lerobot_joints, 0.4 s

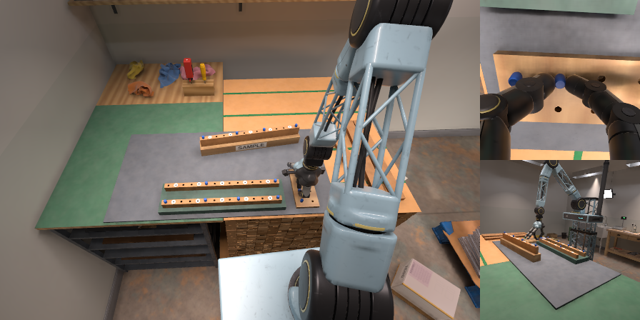R joints 17 42 1 132 -6 6 -7, 499 -125 48, 0 0 -100, 100 -7 0, 10, tips 0 -17 176, 30 124 157, 0 15 179, -30 124 157. Torso joints 727. Camera 14 195 939, 60 -7 -80, -11 -99 0
{"j1.pos": 16.8, "j2.pos": 41.7, "j3.pos": 1.0, "j4.pos": 132.2, "j5.pos": -5.8, "j6.pos": 6.1, "j7.pos": -6.5, "grip.pos": 6, "thumb_x.pos": 0.0, "thumb_y.pos": -17.4, "thumb_z.pos": 176.5, "index_x.pos": 30.3, "index_y.pos": 124.2, "index_z.pos": 156.8, "middle_x.pos": 0.0, "middle_y.pos": 15.4, "middle_z.pos": 179.2, "ring_x.pos": -30.3, "ring_y.pos": 124.0, "ring_z.pos": 157.5, "t1.pos": 727.3}

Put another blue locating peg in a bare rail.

{"j1.pos": 16.9, "j2.pos": 41.1, "j3.pos": 1.0, "j4.pos": 132.4, "j5.pos": -5.7, "j6.pos": 6.5, "j7.pos": -6.5, "grip.pos": 0, "thumb_x.pos": 0.0, "thumb_y.pos": -10.1, "thumb_z.pos": 172.7, "index_x.pos": 30.3, "index_y.pos": 117.6, "index_z.pos": 162.6, "middle_x.pos": 0.0, "middle_y.pos": 2.5, "middle_z.pos": 173.6, "ring_x.pos": -30.3, "ring_y.pos": 117.0, "ring_z.pos": 163.5, "t1.pos": 727.3}
